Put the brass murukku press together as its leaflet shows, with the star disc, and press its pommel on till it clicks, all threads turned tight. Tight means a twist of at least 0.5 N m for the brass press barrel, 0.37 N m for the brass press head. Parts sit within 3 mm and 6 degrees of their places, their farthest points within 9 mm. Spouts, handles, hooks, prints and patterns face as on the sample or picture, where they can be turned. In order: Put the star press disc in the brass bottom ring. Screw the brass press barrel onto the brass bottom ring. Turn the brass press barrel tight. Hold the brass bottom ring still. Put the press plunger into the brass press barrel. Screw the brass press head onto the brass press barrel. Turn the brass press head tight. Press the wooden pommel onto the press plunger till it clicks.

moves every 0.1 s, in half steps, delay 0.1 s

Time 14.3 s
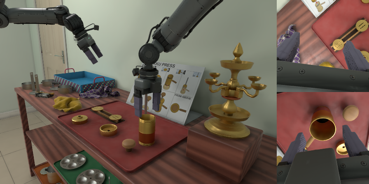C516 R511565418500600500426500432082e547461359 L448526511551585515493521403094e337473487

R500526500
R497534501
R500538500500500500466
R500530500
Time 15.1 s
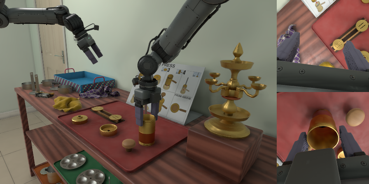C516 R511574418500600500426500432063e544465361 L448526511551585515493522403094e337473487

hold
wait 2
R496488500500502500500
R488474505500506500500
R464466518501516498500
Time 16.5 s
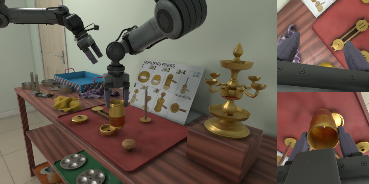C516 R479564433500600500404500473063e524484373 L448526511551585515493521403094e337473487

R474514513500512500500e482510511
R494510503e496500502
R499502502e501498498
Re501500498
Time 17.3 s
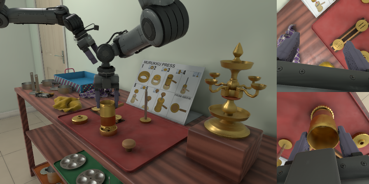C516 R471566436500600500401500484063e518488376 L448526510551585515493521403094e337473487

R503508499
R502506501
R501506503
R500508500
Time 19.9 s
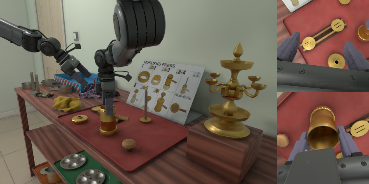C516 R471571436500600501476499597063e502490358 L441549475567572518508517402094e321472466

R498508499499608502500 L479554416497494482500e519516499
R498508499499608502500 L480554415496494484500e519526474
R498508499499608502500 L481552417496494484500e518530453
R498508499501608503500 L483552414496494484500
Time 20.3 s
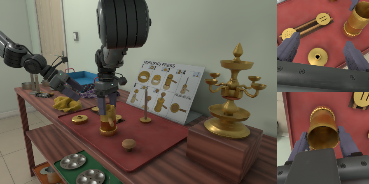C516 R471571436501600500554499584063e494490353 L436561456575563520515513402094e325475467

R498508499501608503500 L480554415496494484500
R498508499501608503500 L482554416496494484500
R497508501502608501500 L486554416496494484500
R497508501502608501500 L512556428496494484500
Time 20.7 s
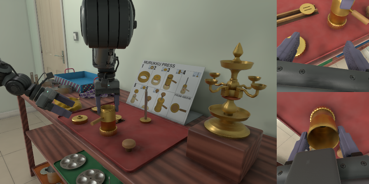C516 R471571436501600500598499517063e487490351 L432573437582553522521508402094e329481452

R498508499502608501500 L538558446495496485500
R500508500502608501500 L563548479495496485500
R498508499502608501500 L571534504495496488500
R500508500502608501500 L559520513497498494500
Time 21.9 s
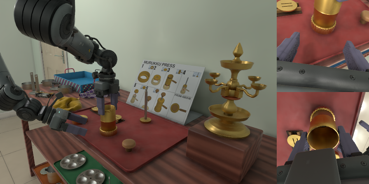C516 R471572436500600499434499425063e453488361 L449586430588542523525500403094e353492436

R498508499501606498500e491496499
R498508499501608498500e494496499
R498508499501606498500e497498498
R498508499501590498500e497500498
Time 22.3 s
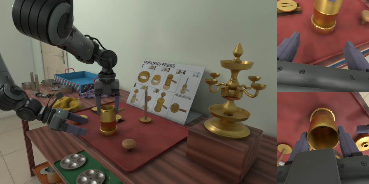C516 R471572436499600500400499497063e452487361 L449586430588542523525500403094e353492436

R498508499501574498500e497500501 L499500502
R498504499501554498500e494496503
R498502499498534499511e496498502
R498500499498518499500
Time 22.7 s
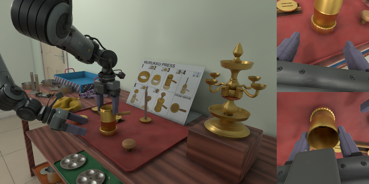C516 R471572436499600500411499545063e452487361 L449586430588543523525500403094e353492436

R498498499501508498500
hold
hold
hold
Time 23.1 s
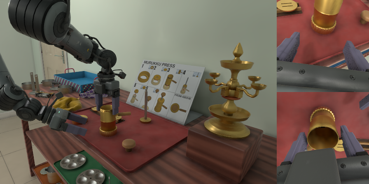C516 R471571436500600500414500551074e451487361 L449586430588542523525500403094e353492436

hold
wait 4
R502500501
hold
hold
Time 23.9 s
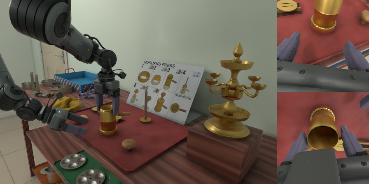C516 R471571436500600500414500550074e451487361 L449586430588542523525500403094e353492436

hold
R500502500500486500500
R500502500500466500500e533510487
R500500500500446500500
R501498498500430500500
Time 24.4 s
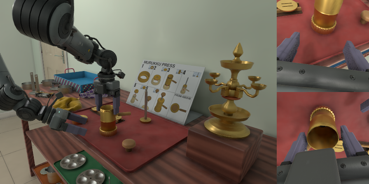C516 R471572436500600500408500539074e454488359 L449586430588543523525500403094e353492436

R500500500500414500500
R500500500500402500500e571506477
R500500500499396502500
R502500501499396502500
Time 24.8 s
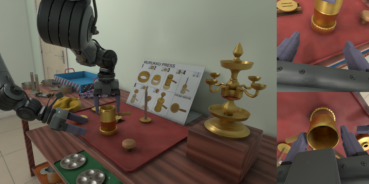C516 R471571436501600500403501477074e469490355 L449586430588543523525500403094e353492436

R499500502500398500500
R498500499502398501500
R500500500501398503500
R498500499499398502500
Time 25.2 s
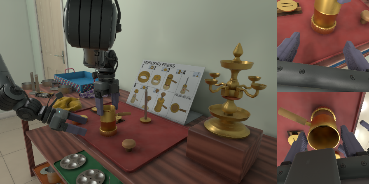C516 R471571436501600500449500414074e480490352 L449586430588542523525500403094e353492436

R500500500500396500500
R502500501500396500500e538498501
R499500502500398500500
R499500502499398502500
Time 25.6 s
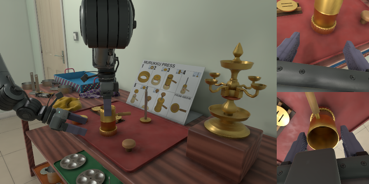C516 R471572436501600500526500403074e488490351 L449586430588542523525500403094e353492436

R498500499499398502500
R500500500501398503500
R502500501502398501500
R500500500500396500500e539502525
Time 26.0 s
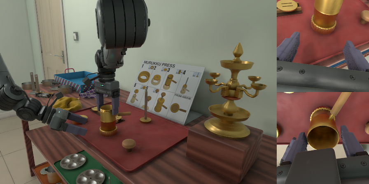C516 R471571436500600500587500451074e494490353 L449586430588542523525500403094e353492436

R500500500498396499500
R500500500500398500500
R498500499499398502500
R500500500497396501500
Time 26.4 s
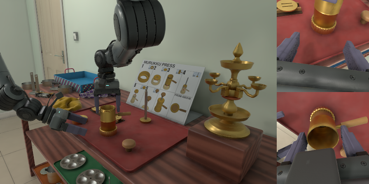C516 R471571436500600501596500528074e504490359 L449586430588542523525500403094e353492436

R498500503500398500500
R500500500500398500500
R501500498500398500500
R500500500499398502500
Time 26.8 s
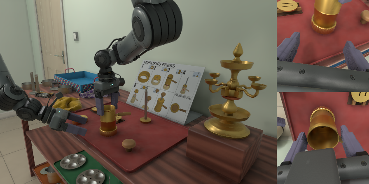C516 R471571436500600500547499588074e514489369 L449586430588542523525500403094e353492436

R500502500497396501500
R500500500500396500500
R500500500500398500500
R500500500500398500500
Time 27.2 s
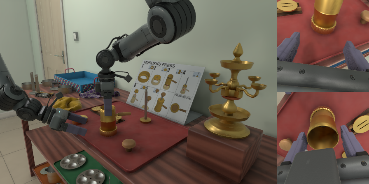C516 R471571436500600500470500595074e524485381 L449586430588542523525500403094e353492436

R499500502500396500500
R500500500500396500500
R500500500499398502500
R500500500499398502500
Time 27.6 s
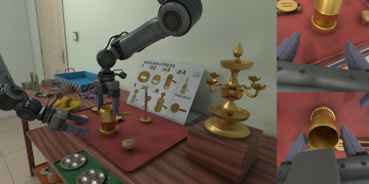C516 R471571436500600500411500545074e531480392 L449586430588542523525500403094e353492436

R500500500500396500500
R498500499500398500500
R499500502500412500500
R500500500500428500500
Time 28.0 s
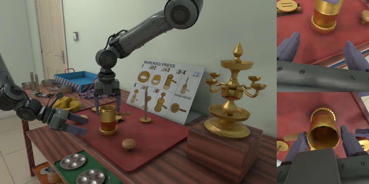C516 R471572436500600500405500468074e535475402 L449586430588542523525500403094e353492436

R500500500500448500500
R498498499500468500474
R500498500500482500500
R500500500499492502500
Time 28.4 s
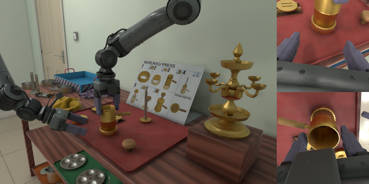C516 R471571436500600500426500433074e536472408 L449586430588542523525500403094e353492436

hold
R500500500500500500500
hold
hold
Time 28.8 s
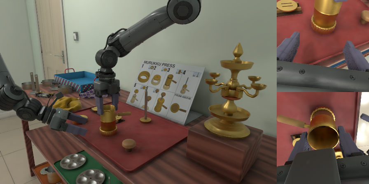C516 R471571436500600500429500430063e536471408 L449586430588542523525500403094e353492436

hold
hold
R500506500500516500500
R500510500500534500500
R500512500500554500500
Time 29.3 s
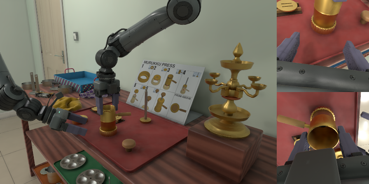C516 R471571436500600500423500436063e536472408 L449586430588542523525500403094e353492436

R500512500500572500500
R500512500500590500500
R500512500500604500500
R500512500498610499500
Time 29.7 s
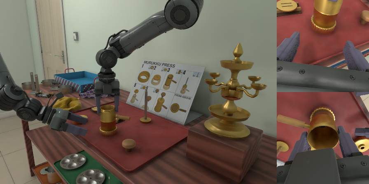C516 R471571436500600500401500489063e534475401 L449586430588542523525500403094e353492436

R500512500498610499500
R500512500500608500500
R500512500498610499500
R500512500498610499500
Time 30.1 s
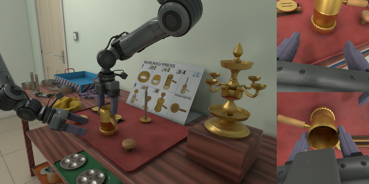C516 R471572436500600500425500566063e530481389 L449586430588542523525500403094e353492436

R500512500500610500500
R500512500499610502500
R500512500499610502500
R500512500499610502500
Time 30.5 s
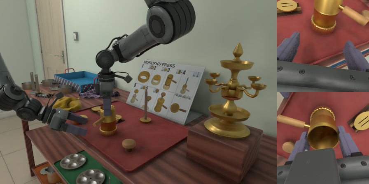C516 R471572436500600500498500600063e522486378 L449586430588543523525500403094e353492436

R500512500499610502500
R500512500499610502500
R500512500499610502500
R500512500499610502500
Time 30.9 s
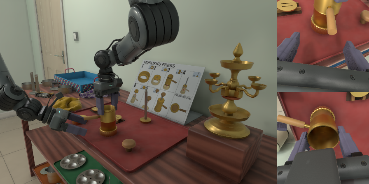C516 R471572436500600500572500569063e510489366 L449586430588543523525500403094e353492436

R500512500499610502500
R500512500500610500500
R500512500500610500500
R500512500500610500500
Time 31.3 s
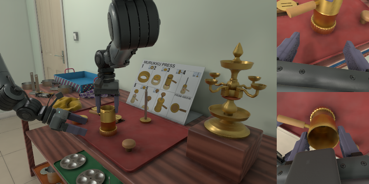C516 R471572436500600500600500493063e499490357 L449586430588543523525500403094e353492436

R500512500502610501500
R500512500502610501500
R500512500500608500500
R500512500502608501500
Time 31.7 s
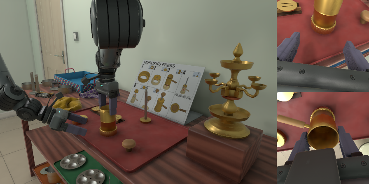C516 R471572436500600500562500421063e491490352 L449586430588542523525500403094e353492436

R500512500502610501500
R500512500502610501500
R500512500502610501500 L502500501
R498512499502610501500e450500506 L510502503
